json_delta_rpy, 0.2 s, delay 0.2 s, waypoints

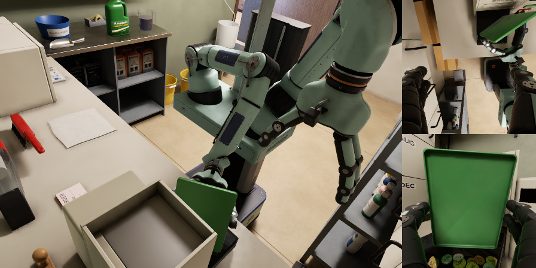R 592 329 123, 83 50 23, 52 -85 0, 145, tips 0 -87 176, 15 80 178, -15 80 178. L 490 478 363, 0 0 -100, 0 -100 0, 152, tips 0 92 177, 15 -91 178, -15 -91 178. Camera 929 565 706, -61 -50 -62, -70 70 12

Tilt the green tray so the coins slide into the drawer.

{"right": {"position": {"x": -5.2, "y": -0.7, "z": 27.1}, "rotation": {"roll": 0.2, "pitch": -0.3, "yaw": 0.0}, "grip": 0.86, "thumb": {"thumb_x": 0.0, "thumb_y": 15.1, "thumb_z": 3.5}, "index": {"index_x": 0.0, "index_y": -12.2, "index_z": 2.7}, "middle": {"middle_x": 0.0, "middle_y": -12.2, "middle_z": 2.7}}, "left": {"position": {"x": 0.0, "y": -0.4, "z": 0.3}}}
